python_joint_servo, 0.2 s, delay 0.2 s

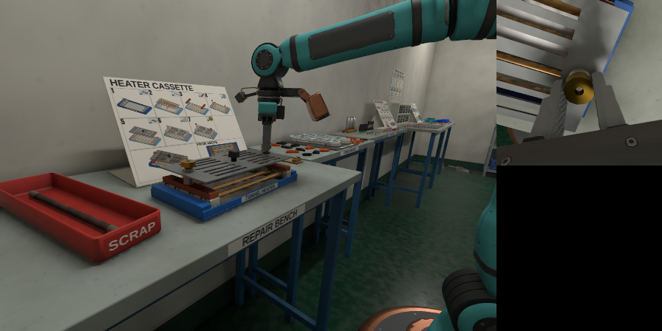R joints -39 -4 106 0 78 160, 490 341 95, 1 0 -100, 86 -51 1, 27. Camera -136 673 217, 89 -39 -25, -40 -92 3
arm.servo_j([-0.675, -0.078, 1.851, -0.007, 1.363, 2.785])
arm.gripper.move(0.027)

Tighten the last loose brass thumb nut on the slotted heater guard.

arm.servo_j([-0.675, -0.078, 1.852, -0.007, 1.362, 2.577])
arm.gripper.move(0.042)
